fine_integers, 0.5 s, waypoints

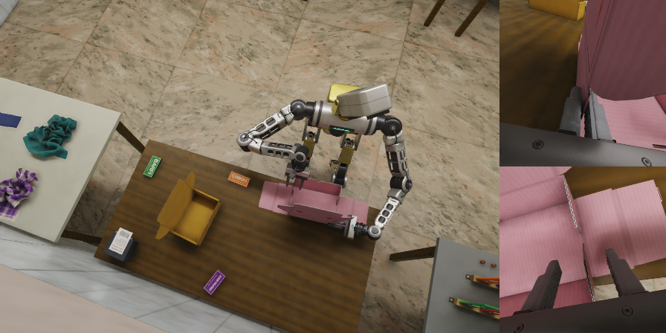R 391 -168 881, 50 -2 -86, -5 -100 0, 56. L 526 46 824, -7 -97 -24, -100 7 -1, 6. Base. Camera 843 -202 2440, -31 -13 -94, -22 97 -6
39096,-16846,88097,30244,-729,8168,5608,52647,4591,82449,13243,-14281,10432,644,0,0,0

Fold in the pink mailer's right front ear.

41606,-16913,81111,30264,-733,8132,5608,52639,4715,81679,13370,-14400,10268,366,0,0,0
